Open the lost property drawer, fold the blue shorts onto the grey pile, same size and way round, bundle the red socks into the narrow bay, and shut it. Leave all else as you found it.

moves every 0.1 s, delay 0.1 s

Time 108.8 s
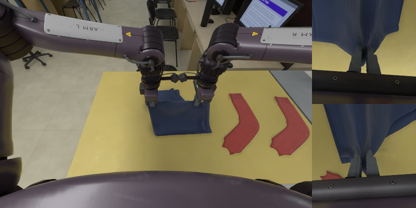C556 R547616329500600500499500600008e603525287 L497616329500600500500500400008e431522303 E500555

R499499499
hold
R500498499 L499499498
R500494498501500500500 L499495498501499500500
R499489498502500500500e500491496 L499489498502499500500
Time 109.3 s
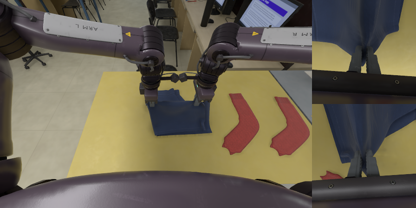C556 R547615329500600501499499600008e604525287 L497615328500600501500501400008e430522303 E500555

R499485498503500500500e498485493 L499485498503500500500e500488495
R499483498504500500500e500487493 L499483497503500500500e502482492
R499481497504501500500e502491493 L499481497503500500500e501484492
R500480497504501500500e503492493 L499480497504500500500e498488493
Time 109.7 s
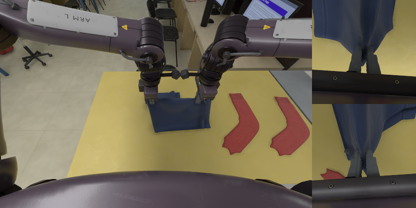C556 R547608329500600506500494600008e605519283 L497608328500600505500505400008e430515300 E500555

R500479497504500500500e501488491 L499479498504500500500
R499477498504500500500e499484489 L499478498505500500500
R499477498505500500500e500486489 L499477497505500500500e500484489
R499477497505500500500 L499477497505500500500e501479486
